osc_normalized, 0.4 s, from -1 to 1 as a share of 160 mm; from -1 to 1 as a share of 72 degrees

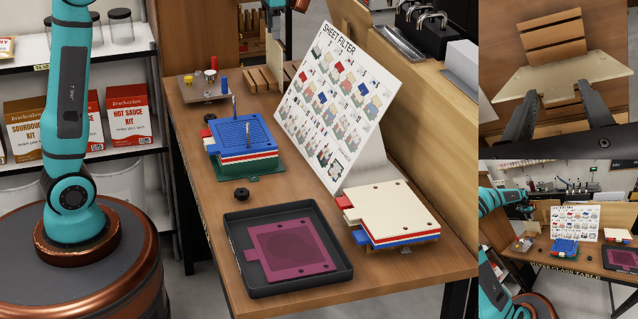R 735 24 169, 0 0 -100, 18 98 0, 48. Camera -73 -1692 897, 31 79 -52, 92 -39 -4

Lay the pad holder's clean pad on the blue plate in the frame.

[-0.001, 0.003, 0.048, 0.000, 0.000, 0.000, 1.00]
